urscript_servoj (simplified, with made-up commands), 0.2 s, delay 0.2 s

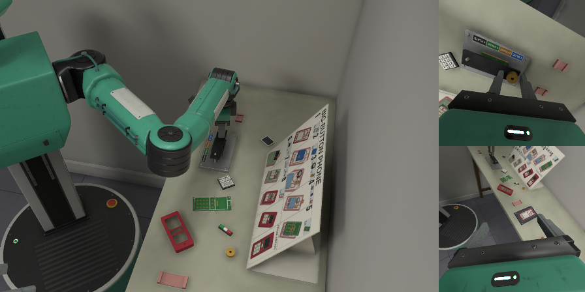R joints 68 28 -39 94 -74 89 -65, 593 -57 297, -12 79 -61, 83 42 37, 110. L joints 96 9 101 127 92 78 108, 221 596 62, 0 -1 -100, -90 44 -1, 37. Torso joints 558. Base. Camera 1100 133 1126, -58 30 -76, 46 89 0
right: servoj([1.1871, 0.4945, -0.6795, 1.6393, -1.2954, 1.5555, -1.1273])
right: rq_move(0)
left: servoj([1.6672, 0.1554, 1.7553, 2.2159, 1.6096, 1.3651, 1.8867])
left: rq_move(170)
set_torso([0.558])
set_base([0.000, 0.000, 0.0000])

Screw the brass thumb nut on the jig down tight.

left: servoj([1.6557, 0.1560, 1.7488, 2.2140, 1.6145, 1.3796, 1.2786])
left: rq_move(219)
set_base([0.000, 0.000, -0.0005])
